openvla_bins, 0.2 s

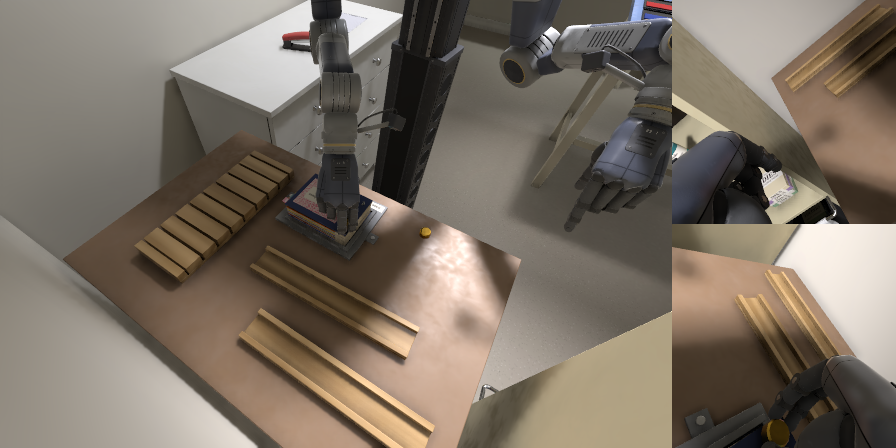R 20 -8 639, -1 64 77, 0 77 -64, 17, tips 17 31 125, 24 63 125, 6 63 125, -10 42 57, -22 41 52. L 389 -34 513, -1 61 79, 55 -66 51, 63, tips 15 7 124, 15 -99 126, 6 -44 74, -10 -40 66, -21 -39 59. Base. Camera 571, 1 -61 -79

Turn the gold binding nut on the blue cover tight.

129 128 129 127 170 181 5 127 127 128 128 127 128 128 128 128 128 129 127 128 128 128 128 128 128 128 128 128 167 128 128 128 128 128 128 128 128 128 128 128 128 128 128 128 128 128 128
